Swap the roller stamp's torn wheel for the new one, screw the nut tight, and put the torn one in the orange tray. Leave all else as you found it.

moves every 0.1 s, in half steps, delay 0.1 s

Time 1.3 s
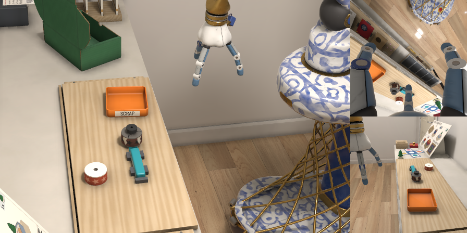C537 R533711597500600499545500410142t500418647i571541647m429541647e595598615

hold
B502502500
B509507500
B517513500
B526520500
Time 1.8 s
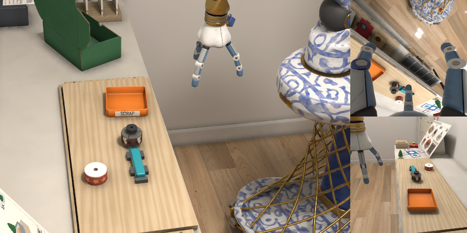C537 R531711594500600499545499410142t500418647i571541647m429541647e593598611

B532525501
B538529501
B542532501
B544534500
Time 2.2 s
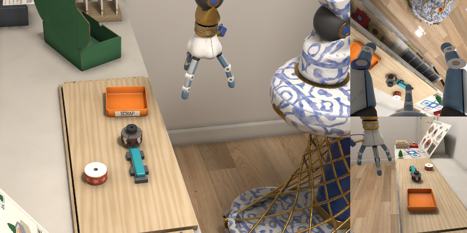C537 R523711576500600499545499411142t500418647i571541647m429541647e585598594

B543534501
B541532501
B537528501
B531524500
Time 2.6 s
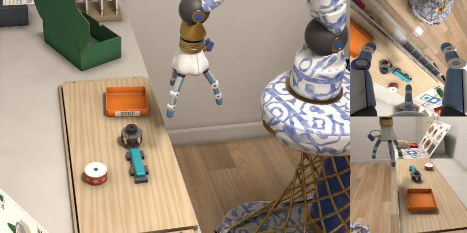C537 R514711557500600500545500411142t500418647i571541647m429541647e575598575

B524518500
B515512500
hold
hold
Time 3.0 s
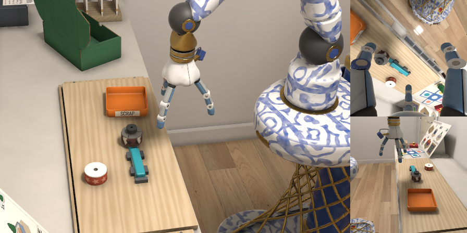C537 R510711549500600500545500411142t500418647i571541647m429541647e572598567

hold
hold
hold
hold
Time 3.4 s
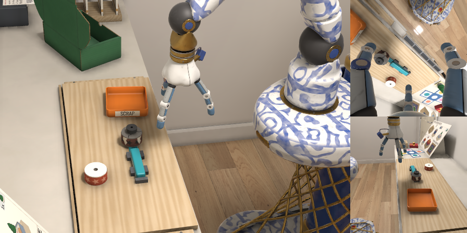C537 R510711549500600499545500411142t500418647i571541647m429541647e572598567

hold
hold
R490500503500544500500t500503500i497499500m503498500
R479502506500588500500t500509500i493496500m507496500
R473502507500610500500t500512500i490494500m510494500
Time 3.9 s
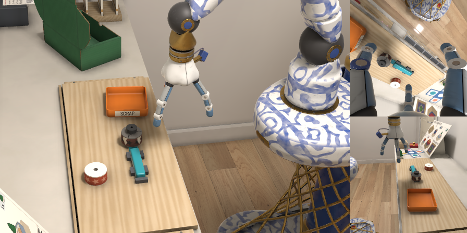C537 R508712549500600499516499401139t500422647i567539647m433539647e570599566

R473502507500612500500t500510500i491494500m509495500
R475502507500612500500t500507500i491495500m509495500
R473502507500612500500t500506500i491495500m509495500
R473502507500612500500t500505500i491495500m509495500
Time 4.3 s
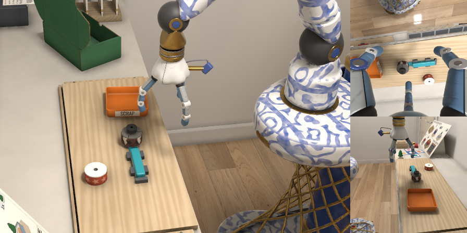C537 R503712551500600499440500420113t500434647i555532647m445532647e567601562

R473502507500612500500t500506500i491495500m509495500
R473502507500612502500t500507500i491495500m509495500
R473502507500612502500t500508500i491494500m509494500e487516467
R473502507500612500500t500508500i490494500m510494500
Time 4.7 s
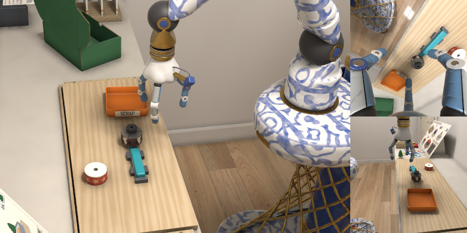C537 R497712552500600499401500489091t500443647i544526647m456526647e564604556

R475504507500612500500t500508500i490494500m510494500
R475506507500612500500t500508500i489494500m511494500
R475504507500612502500t500508500i489494500m511494500
R473506507502612502500t500510500i489494500m511494500
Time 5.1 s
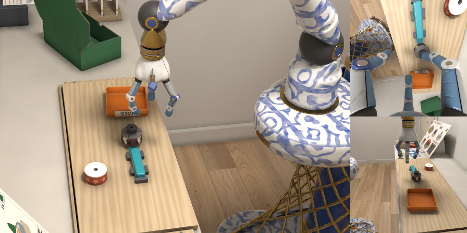C537 R491713554500600499423501564065t500453647i532518647m468519647e560608550

R473506507500614500500t500512499i495497499m505497499
R474508505500614500500t500513499i495497499m505497499
R475508507500612500500t500512500e484534459
R477510506500612502500t500507498i488493496m512493496
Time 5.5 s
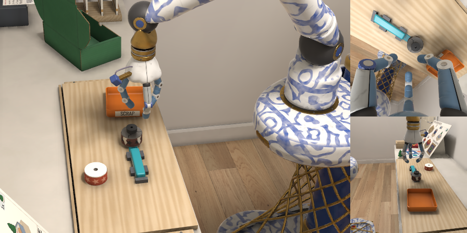C537 R486715555501600499494501600044t500468646i525514646m475514646e556615542

R476514504500612502500t500501500i499500500m501500500
R479516506500612500500t500502500i499499500m501499500
R480518504502608500500t500513496i489494495m511493495
R486522503502594500500t500500501i503502501m497502501
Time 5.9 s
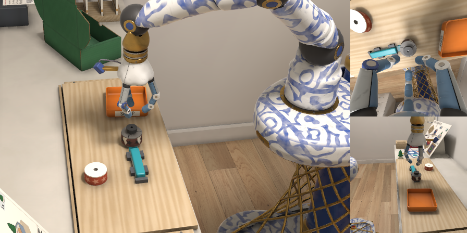C537 R481719556500600500574500568023t500477644i516509643m484509643e552623535

R492522503500572502500t500498501
R496514502500542502500
R500506500500516500500m496502501
R500502500500504500500
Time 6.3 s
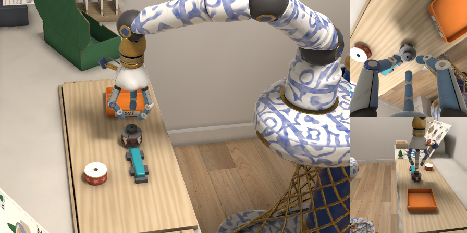C537 R480721556500600500589500546039t500473646i524514646m476514646e551627533

R500500500
hold
hold
hold
R500518498
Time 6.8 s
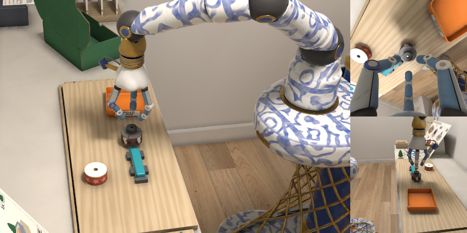C537 R480721556500600500589500546039t500472646i524514646m476514646e551627533

R499538494
R499546494
R500542496
R502532500
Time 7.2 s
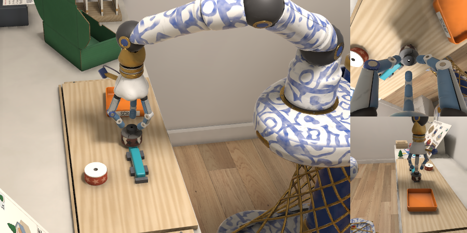C537 R480731555500600500589500546039t500472646i524514646m476514646e548630531

R500522500
R500512500
hold
hold
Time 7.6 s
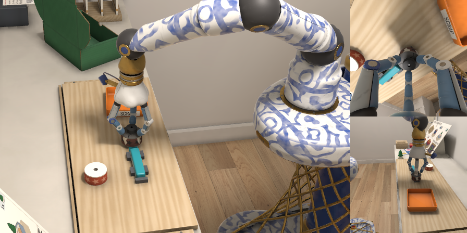C537 R480733555500600500589500546039t500472646i524514646m476514646e547632531

Rt500502500i498499500m502499500
Rt500504500i496498500m504498500
hold
Rt500504500i496497500m504498500
Rt500504500i496497500m504498500
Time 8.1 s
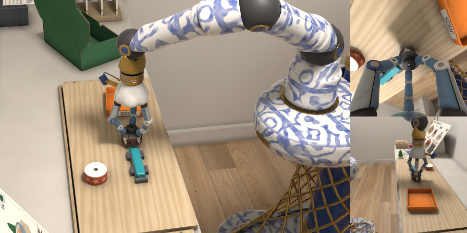C537 R480733555500600500589500546031t500477646i520512646m480512646e547632531

Rt500504500i496497500m504498500
Rt500504500i501500500m504498500
Rt500503499i495497498m505497498
Rt500512494i482490490m517490491
Rt500517491i476486486m522487486
hold
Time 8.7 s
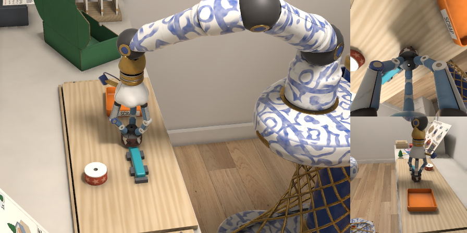C537 R480733555500600500589500546023t500481646i517510646m483510646e547632531

Ri478488487
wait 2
R500502500500492500500
R500504500500484500500
R500504500500472500500e498500502
R500504500500462500500t500518491i477485485m524488485
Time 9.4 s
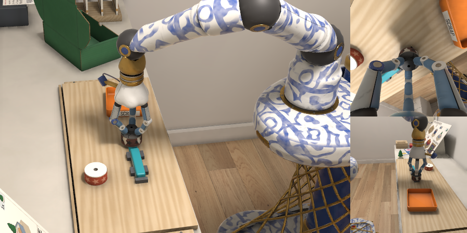C537 R480733555500600500585500553023t500481646i516511646m483509646e547631532

R500504500500448500500t500520489i475483483m528487482
R502504500500436500500t500523487i474480480m532487479
R502504500500416500500i476478481m533489479
R502502498500396498500i478477481m534491479
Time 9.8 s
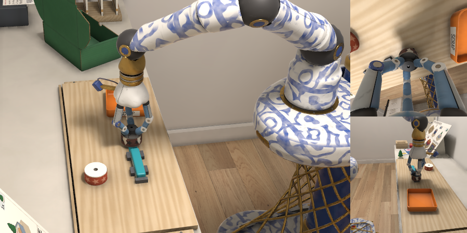C537 R480733555499600500559501581023t500481645i513513645m480506646e546629535

R502502500500384498500
R502502500500382500500e495482529
R500502500500384500500i472482480m530486480
R500502500500384500500m527484481
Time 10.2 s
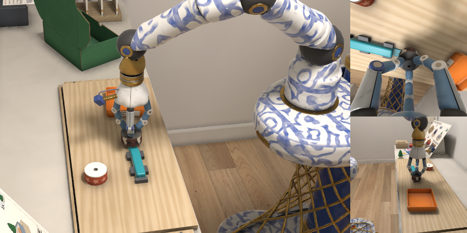C537 R480733555500600500482500598022t500482645i519508646m486512645e546625541

R498502500498386500500
R500502500500384498500t500522488i469484480m525482482
R500502500500384498500
R500502500500384500500i469484479m526483481
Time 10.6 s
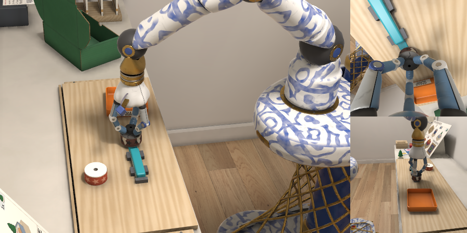C537 R480733555500600500415500553022t500482645i519509646m485511645e544621549

R500502500500386500500
R500502498500386500500
R498502498500386498500
R500502498500386498500e493496529
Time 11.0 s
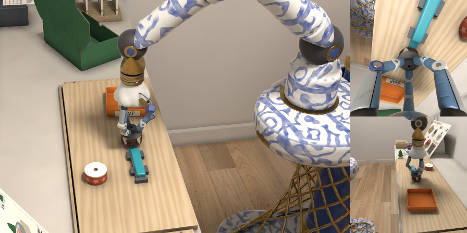C537 R480733555499600500403499474022t500482645i518510645m484510645e543619557

R500502500500384500500
R500502500500384500500
R500502500500386500500
R500502498500386500500
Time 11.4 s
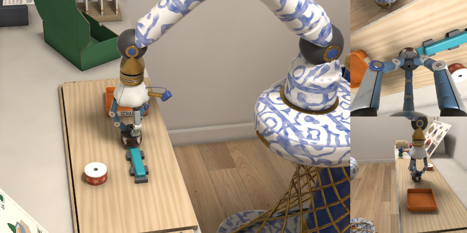C537 R480733555500600500454500411022t500481645i517510645m484510645e542618563

R502502500500386500500
R502502500500386498500
R502502500500384498500
R500502500500386500500t500517491i477487486m522488487
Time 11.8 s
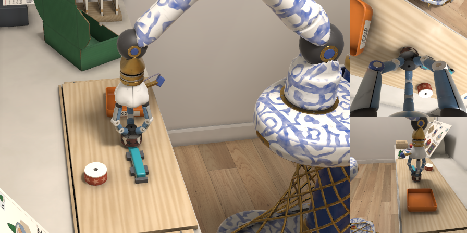C537 R480733555500600500534500406022t500481645i517510645m484510645e540618571

R500502500500386500500t500506498i492495497m508496497e495502529
R500500500500392500500t500499500i501500500m499500500
R500502500500432500500t500499500m499501500
R500502502500484500500t500499500i501500500
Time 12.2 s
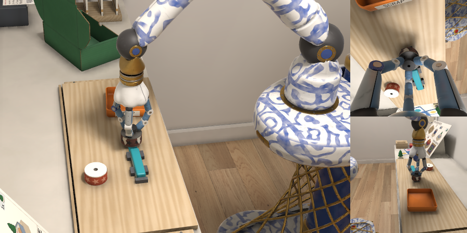C537 R480733555500600500591500459026t500479646i519511646m482510646e539619576

R502500502500546500500t500498500i502500500m499501500
R502498502500596500500t500497500i503501500m498502500
R502498500500620500500t500497499m498501499
R500498498500626500500i501501500
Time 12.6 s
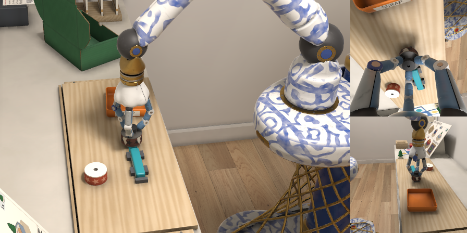C537 R480733555500600500556500417031t500476646i521511646m480512646e540618572

R500498498500624500500t500499500i501501500m498501500
R500500500500624500500t500499501i501501500m498501501
R500500502500624500500t500498501m498501501
R500500500500624500500e508504457
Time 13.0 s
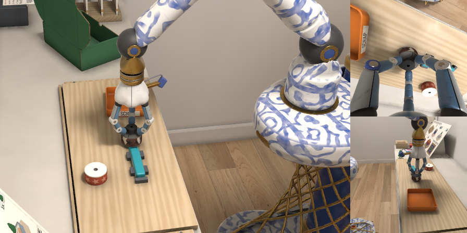C537 R480733555500600499481499402034t500475646i522512646m478513646e542618565

R500500500500624500500i501501501
R500500498500626500500m499500501
R500500500500624500500
R500500500500624500500m499500500
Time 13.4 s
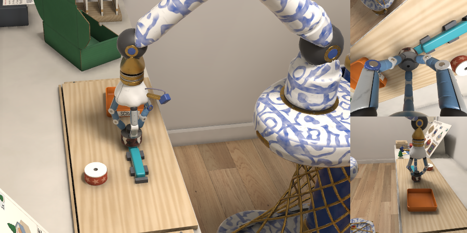C537 R480733555500600499411499454037t500474646i523513647m477513647e543619556

R500500500500624500500
R500498500500624500500
R500498500500624500500
R502500500500624500500
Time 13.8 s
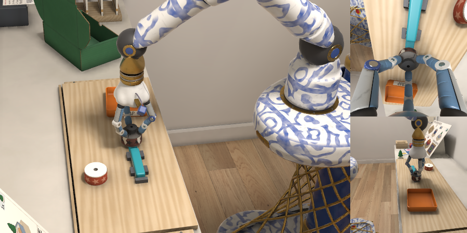C537 R480733555500600499408500540037t500474646i524514647m477513646e544621549

R500500500500626500500e507520455
R500500500502624500500
R500500500502624500500
R500500500500624500500
